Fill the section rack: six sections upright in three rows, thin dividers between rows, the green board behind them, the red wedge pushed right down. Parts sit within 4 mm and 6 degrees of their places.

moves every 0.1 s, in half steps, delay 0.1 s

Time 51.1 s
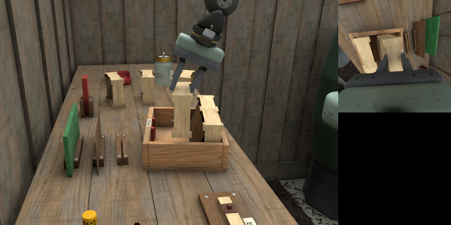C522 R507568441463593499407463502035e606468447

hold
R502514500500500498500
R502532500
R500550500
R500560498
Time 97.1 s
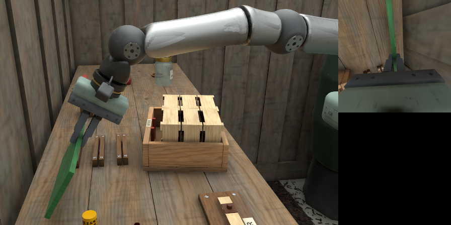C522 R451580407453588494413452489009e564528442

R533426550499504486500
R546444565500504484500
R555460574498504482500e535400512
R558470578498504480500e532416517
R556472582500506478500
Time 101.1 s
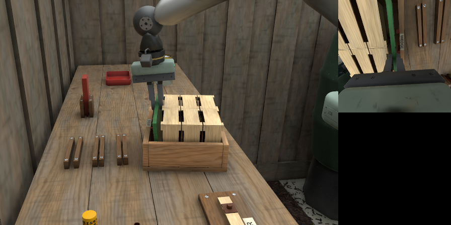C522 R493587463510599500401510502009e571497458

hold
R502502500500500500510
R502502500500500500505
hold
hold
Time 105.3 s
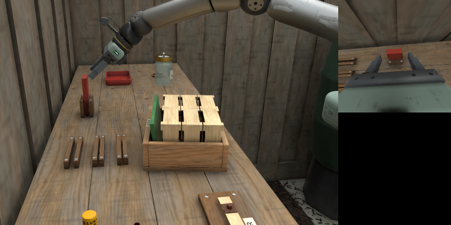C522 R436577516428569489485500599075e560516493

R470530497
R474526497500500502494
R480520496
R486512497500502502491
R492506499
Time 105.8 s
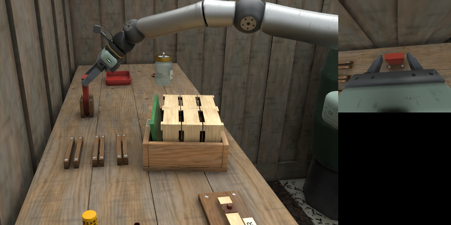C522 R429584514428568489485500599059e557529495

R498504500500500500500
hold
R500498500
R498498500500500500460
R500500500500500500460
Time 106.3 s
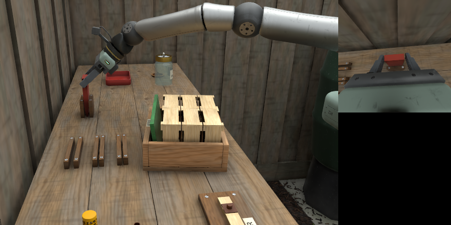C522 R428585514428568489485500599049e557531495

R500500500500500500490
R500500500500500500490
R500496500500500500490
R500478500
R500452500
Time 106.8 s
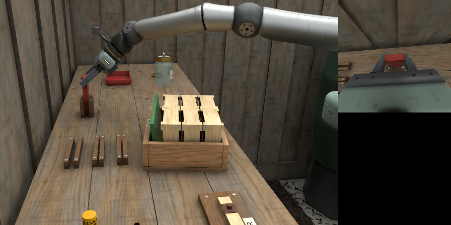C522 R428584514428568489485500599049e557530495

R502424500
R502408498
R507402491500502500500
R514406481
R530424459500504500500e522408444
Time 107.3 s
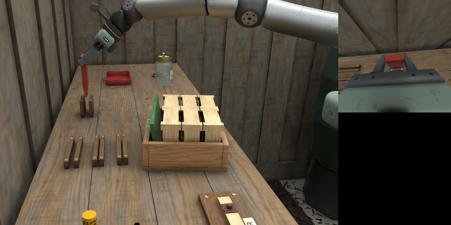C522 R429562513428568490486500599049e559517493

R544448442
R556468427502504500500
R562486424500506498500
R563496420500506498500
R563498418500506498500
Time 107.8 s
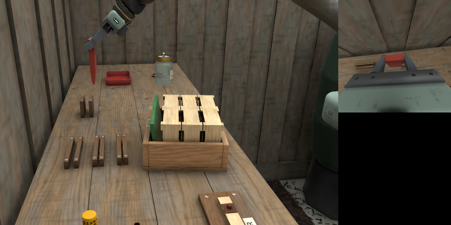C522 R443551495427568493491500600049e573490473

R563498420500506498500
R563496420500506498500e554452439
R563496420500506500500e556458439
R563496418500506500500
R563496420500506500500
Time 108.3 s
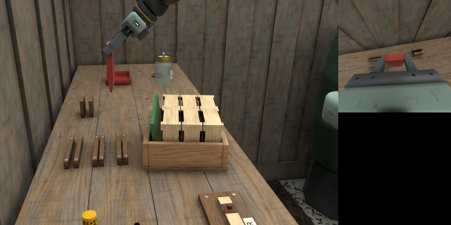C522 R460550473427568497496500600049e588477457

R562496422500506498500
R569506433500506498500
R574516445500504500500
R568520469500504500500
R554522487
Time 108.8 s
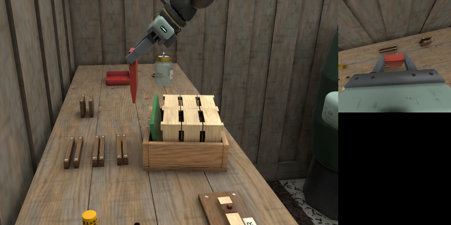C522 R477551456427568501501500600049e601471448

R530516497
hold
hold
R500500498
hold
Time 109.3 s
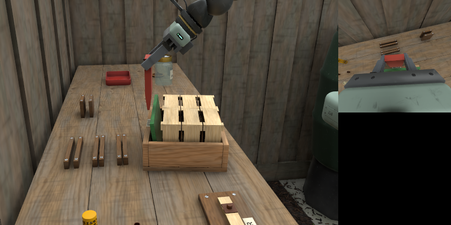C522 R484554454427568502502500600049e605468448

R500510500500502500500
R500524502
R504530502
R508530503
R512524499
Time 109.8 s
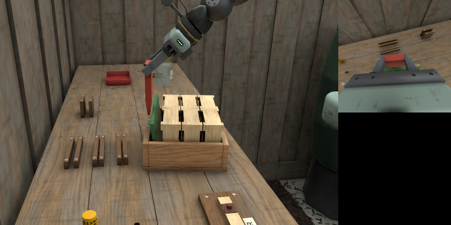C522 R485558454427569502503499600049e604468449

R516520500
R514516499
R510516501498500498500
R504520500
R502528500500500500500
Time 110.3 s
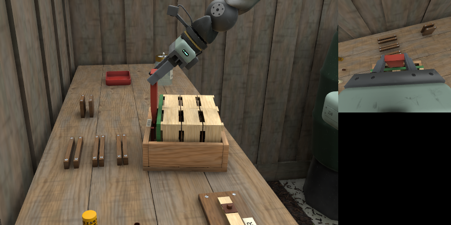C522 R488564454428569502503500600049e601467455

R500538500
R502550498
R500566498e461520526
R500572498
R500570498
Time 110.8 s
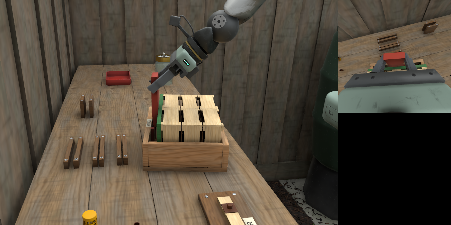C522 R488571455426567502504501600050e595469464

R502566498
R504562498
R502556500
R502546500
R502540502
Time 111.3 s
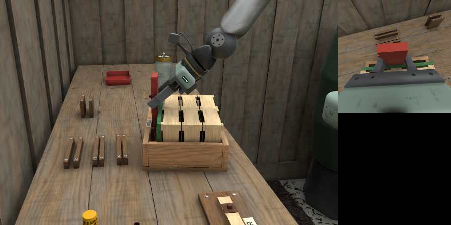C522 R488580454426567501503502600050e589473467

R502534502
hold
hold
hold
R502516500
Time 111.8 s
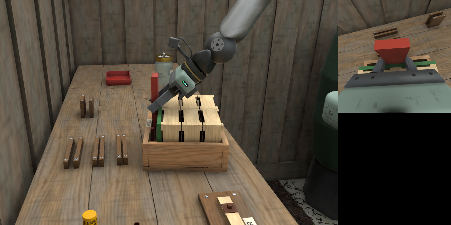C522 R488582454426567501503502600049e589474467

R502508498
R502504498
R502502500502498496510
R502502500500500498507
hold
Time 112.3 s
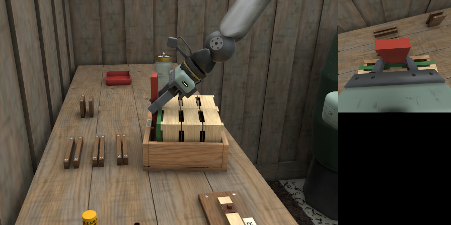C522 R488582454427569502503500600059e589473465

hold
R500498500
R500488500
R500474500
R500460498
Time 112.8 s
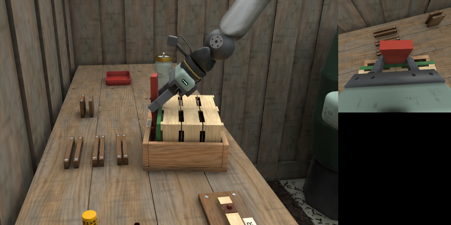C522 R488580454427569502503500600056e590473464

R500450500
R502450500
R502454500
R500466500
R500478500
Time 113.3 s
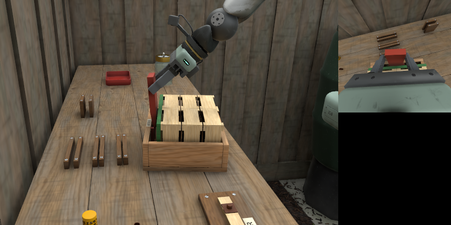C522 R489567454427569502503500600056e600468458

R500492500
hold
hold
R500502500500500500460
R500500500500500500460
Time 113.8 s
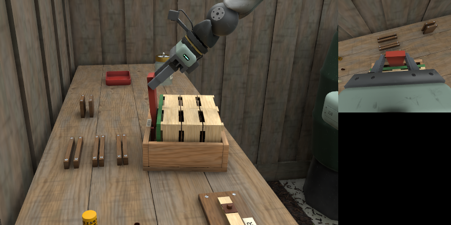C522 R489566454427569502503500600049e601467456

R500500500500500500490
R500500500500500500490
R500500500500500500490
R500500502
R500500504
R500502504
R500504502
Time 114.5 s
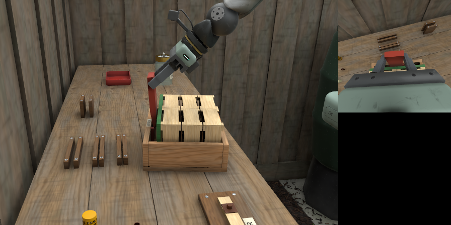C522 R489566455427569502503500600049e601467457

R500508502
R500512500
R500512500
R500512500
hold
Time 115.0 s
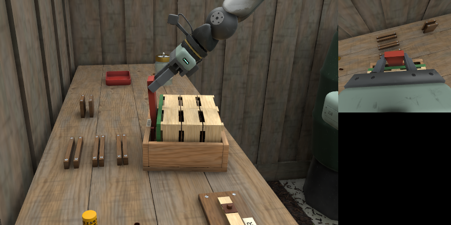C522 R488569455427569502503500600049e598468459

hold
hold
R504506500502500502500
R506514499501500506500e488500537
R508518501501500510500
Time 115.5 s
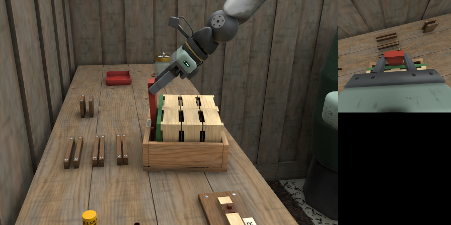C522 R489571454426567503503500600049e597468463

R508520501501500510500
R506526499
R502530498500500502500
R502532500
R500538500
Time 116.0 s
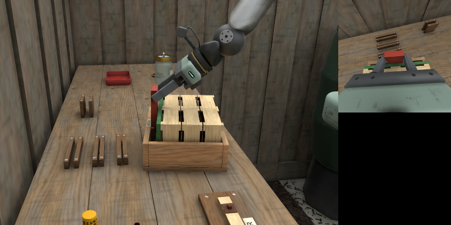C522 R491576455422563503503500600049e593470469

R500534500
R500526502
hold
hold
R500514500
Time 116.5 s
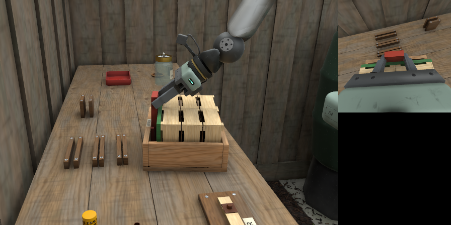C522 R491579455422563503503500600049e591472469

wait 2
R500508500
R500502500500500498513
hold
R498500500
hold
R502498500
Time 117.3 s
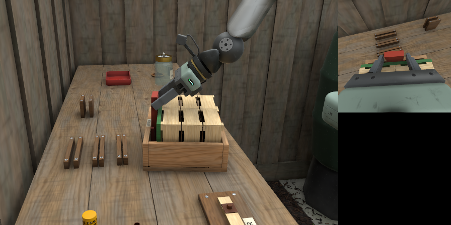C522 R490579455422563503503500600062e591472469

R514490499
R526480501500500498500
R530478501501500490500
R526484501500500482500
R522490500500500482500
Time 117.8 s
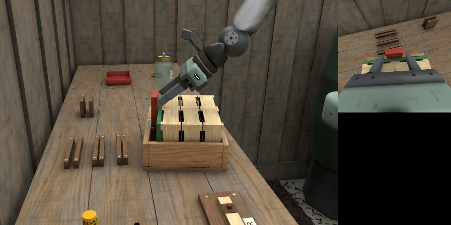C522 R496575455426567503503499600062e598467466

R516492502502500484500e526492460
R514496499499500486500e523498450
R514506501497500486500e520510424
R514500501499500488500
R505480494499498488500e532530387
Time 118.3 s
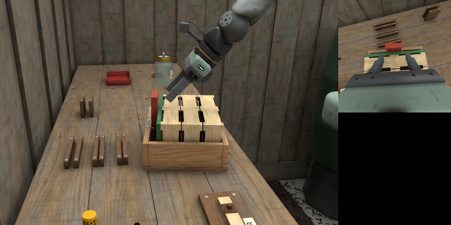C522 R500575455436577502503500600062e605468449

R492474497500500480500e518548387
R476478500501500470500e486560416
R457486506501502466500e451566453
R449492505501500468500e434562481
R455496503500500476500e438550500
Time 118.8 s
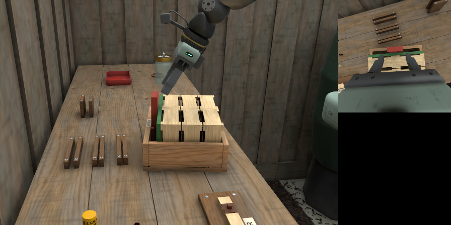C522 R495569454454589501502500600062e602480431

R470498503498500484500
R486498501499500492500
hold
hold
R500502500500500500460
